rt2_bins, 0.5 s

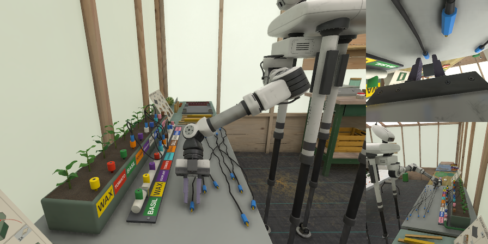R 650 510 26, 1 70 -71, -100 1 0, 26. Base. Camera 630 975 413, 9 -96 -28, -100 -8 -2

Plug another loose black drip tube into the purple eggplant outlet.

0 128 128 120 128 128 128 255 128 128 128
